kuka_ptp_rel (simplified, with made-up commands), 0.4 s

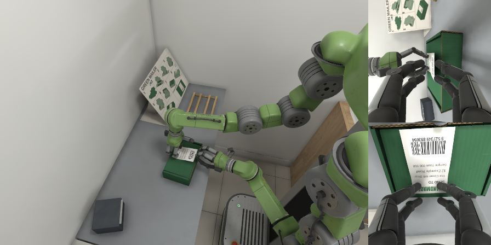R joints -14 10 49 39 38 -118 -32, 573 -82 80, 5 -1 -100, 9 100 -1, 30, tips 18 -24 146, 18 22 146, -18 25 147, -18 -24 147. L joints -54 -21 5 106 -48 -46 79, 439 -68 102, 90 -31 -32, -31 7 -95, 20, tips 18 18 147, 18 -18 147, -18 -18 147, -18 18 146. Torso joints 758. Base. Camera 364 491 1016, 17 -62 -77, -97 -26 -1

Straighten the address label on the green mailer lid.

R: PTP_REL {A1 0.03, A2 -0.24, A3 0.59, A4 0.08, A5 0.32, A6 -0.62, A7 0.30}
R: GRIP(65.6)
R: SET_thumb({thumb_x 0.1, thumb_y -2.9, thumb_z 0.0})
R: SET_index({index_x 0.0, index_y 4.7, index_z 0.0})
R: SET_middle({middle_x 0.0, middle_y 2.2, middle_z 0.1})
R: SET_ring({ring_x 0.0, ring_y -2.6, ring_z -0.1})
L: PTP_REL {A1 -0.53, A2 -0.96, A3 0.49, A4 1.24, A5 0.54, A6 -2.46, A7 -0.06}
